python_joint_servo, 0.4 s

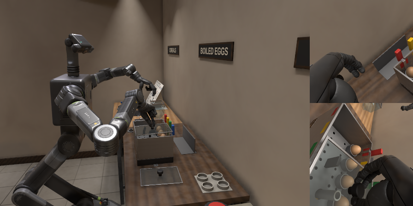R joints 56 51 -48 129 64 -71 -18, 428 -131 958, 43 -10 -90, 23 97 1, 22, tips 15 26 125, 24 65 126, 6 63 125, -10 42 56, -22 42 51. L joints 106 71 -88 127 75 -59 49, 448 211 1052, 11 -20 -97, -95 26 -16, 60, tips 15 -9 124, 24 -85 125, 7 -84 125, -10 -40 66, -21 -39 60. Torso joints 269. Base. Camera 289 -1274 1368, 13 96 -24, 99 -14 -2
right.servo_j([0.985, 0.895, -0.838, 2.258, 1.112, -1.233, -0.316])
right.gripper.move(0.022)
right.move_thumb(0.015, 0.026, 0.125)
right.move_index(0.024, 0.065, 0.126)
right.move_middle(0.006, 0.063, 0.125)
right.move_ring(-0.010, 0.042, 0.056)
right.move_little(-0.022, 0.042, 0.051)
left.servo_j([1.845, 1.245, -1.534, 2.210, 1.313, -1.027, 0.859])
left.gripper.move(0.060)
left.move_thumb(0.015, -0.009, 0.124)
left.move_index(0.024, -0.085, 0.125)
left.move_middle(0.007, -0.084, 0.125)
left.move_ring(-0.010, -0.040, 0.066)
left.move_little(-0.021, -0.039, 0.060)
torso.move(0.269)
base.move(0.000, 0.000, 0.000)

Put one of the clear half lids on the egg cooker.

right.servo_j([0.956, 0.880, -0.856, 2.224, 1.103, -1.206, -0.332])
right.gripper.move(0.007)
right.move_thumb(0.016, 0.041, 0.121)
right.move_index(0.022, 0.055, 0.123)
right.move_middle(0.006, 0.058, 0.123)
right.move_ring(-0.011, 0.043, 0.056)
right.move_little(-0.021, 0.041, 0.052)
left.move_thumb(0.015, -0.010, 0.124)
left.move_middle(0.007, -0.085, 0.125)
left.move_little(-0.021, -0.039, 0.059)
